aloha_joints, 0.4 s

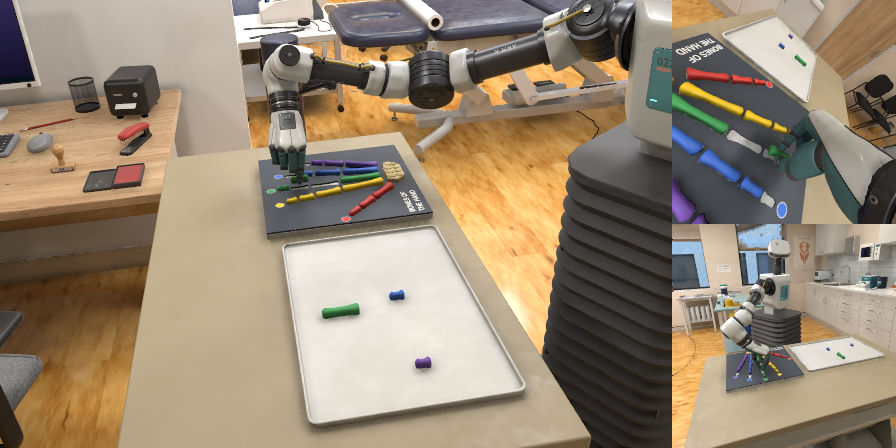R joints 50 54 53 77 -102 -78, 471 -574 847, 1 0 -100, 54 84 1, 0, tips 15 36 124, 16 57 126, 7 45 63, -10 43 56, -22 42 51. Torso joints 251. Base. Camera 1148 429 1458, -52 -68 -52, -77 63 -6
[0.867, 0.951, 0.927, 1.336, -1.776, -1.369, 0.00, 0.015, 0.036, 0.124, 0.016, 0.057, 0.126, 0.007, 0.045, 0.063, -0.010, 0.043, 0.056, -0.022, 0.042, 0.051, 0.251, 0.000, 0.000, 0.000]

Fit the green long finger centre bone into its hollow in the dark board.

[0.868, 0.940, 0.909, 1.315, -1.767, -1.389, 0.00, 0.016, 0.047, 0.120, 0.018, 0.045, 0.122, 0.007, 0.045, 0.063, -0.011, 0.042, 0.056, -0.022, 0.042, 0.051, 0.251, 0.000, 0.000, 0.000]
